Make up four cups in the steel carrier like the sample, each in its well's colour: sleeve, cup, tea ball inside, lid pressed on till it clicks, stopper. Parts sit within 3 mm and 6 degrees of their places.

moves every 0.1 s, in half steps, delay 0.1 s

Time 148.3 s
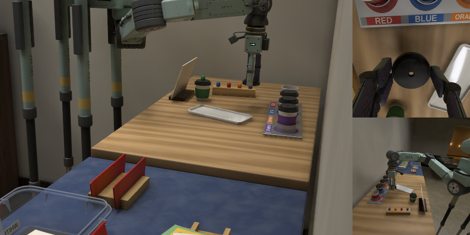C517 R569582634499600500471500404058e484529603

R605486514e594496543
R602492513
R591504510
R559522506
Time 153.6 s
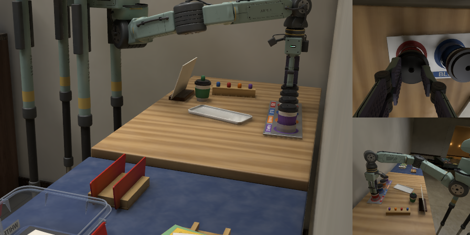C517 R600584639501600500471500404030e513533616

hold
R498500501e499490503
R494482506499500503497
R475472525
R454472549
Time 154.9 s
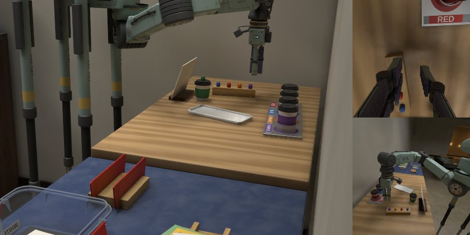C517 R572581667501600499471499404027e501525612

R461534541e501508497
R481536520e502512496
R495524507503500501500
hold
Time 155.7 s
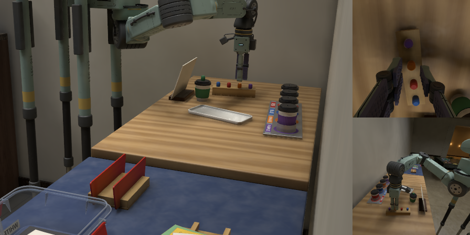C517 R563589677500600500471500404027e501527611

R497526499
R498528501
R500522500
R500512500
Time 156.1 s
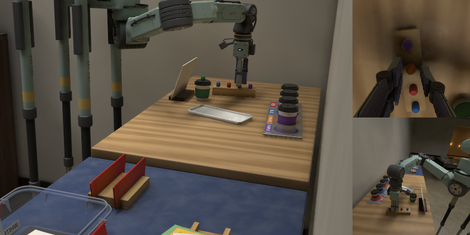C517 R562595677500600500471500404027e501530610

R500504500
hold
R500500500500500500481
hold
R500502500
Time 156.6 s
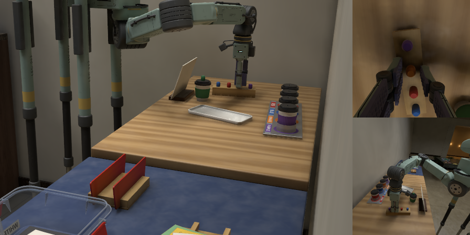C517 R562595677500600500471500404026e502530610

hold
R500500500
hold
hold
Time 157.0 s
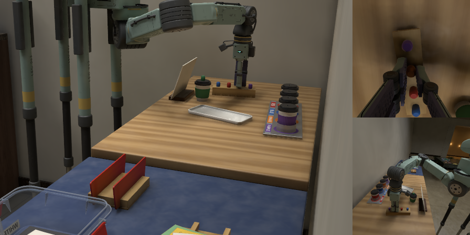C517 R562596677500600500471500404013e502530610

R500500500500500500495
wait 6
R500472500
R502446496e491470505
R507442480
R513450458
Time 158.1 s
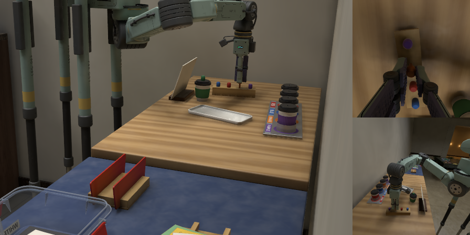C517 R563590677500600500471500404013e501527611

R522460433
R529466413
R531472404e473500488
R531478404e479498491
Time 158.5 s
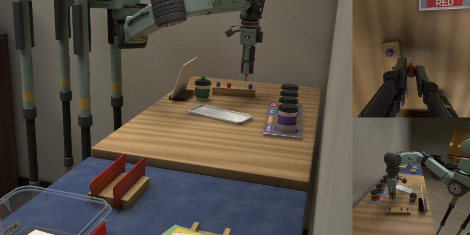C517 R568579660500600501471501404013e494526608

R532480399e484500493
R533482401e493506495
R532482402e496504498
R532482402e503502501
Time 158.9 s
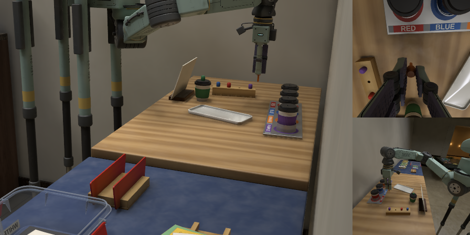C517 R574575641500600501471501404013e492527606

R532482399e509500504
R533484401e516498507
R533486403
R533488401
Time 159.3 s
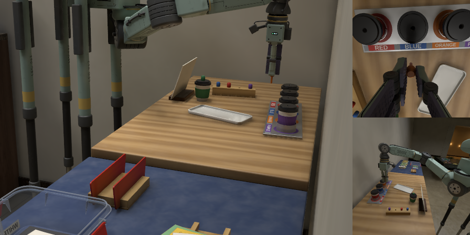C517 R581571620499600501471501404013e494527607

R531496404
R530506414
R521522447
R510532478e504510500
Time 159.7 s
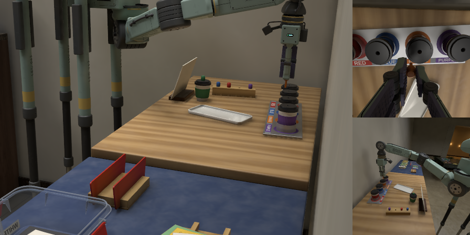C517 R588570599500600501471501404013e501530610

R505522493
hold
hold
hold
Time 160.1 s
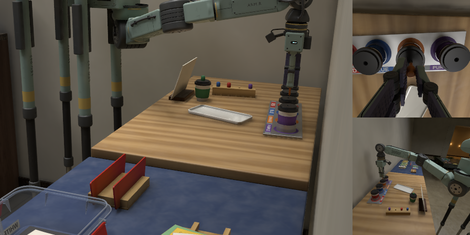C517 R589574596500600500471500404013e502531610

hold
R500516500
R501532502
R500536500
R500530500
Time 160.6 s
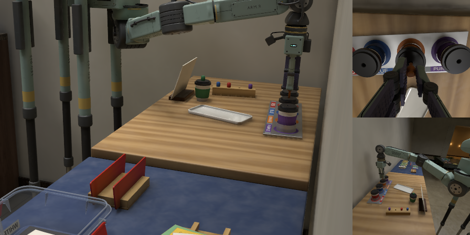C517 R589578596500600500471500404013e501533609

R500534500
R500540500
R500530500
hold
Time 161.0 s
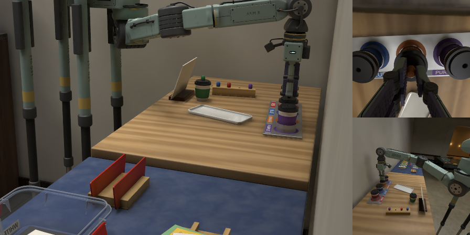C517 R589582596500600500471500404013e501535608

hold
R500508500
R500502500501500502514
hold
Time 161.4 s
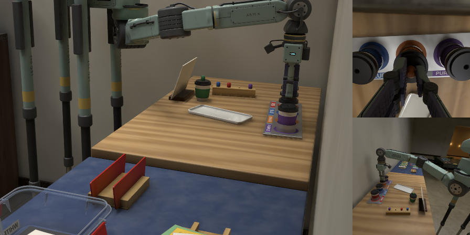C517 R589583596501600500471500404013e501536608

hold
hold
hold
hold
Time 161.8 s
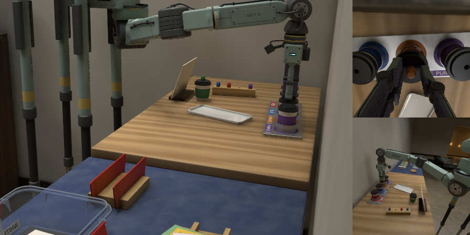C517 R589583596500600500471500404027e501536608

R500496500
R500482500
R498468504e498478505
R488464523
R476470546
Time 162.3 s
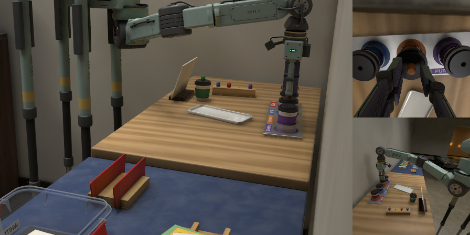C517 R589578597500600500471500404027e500532608

R464484566
R456494580e456488483
R450500590e454490484
R451504592e462488489
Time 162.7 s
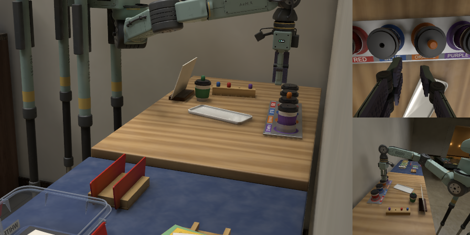C517 R582575610500600500471500404027e493530606

R452508589
R452508589
R452510589
R452510589e483492498
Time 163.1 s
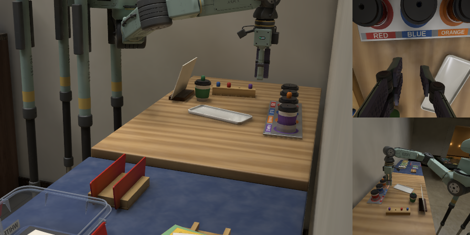C517 R571576630501600499471499404027e485528604

R450510590e489488501
R450510590e494490501
R452510589e502490503
R453512591e507490505
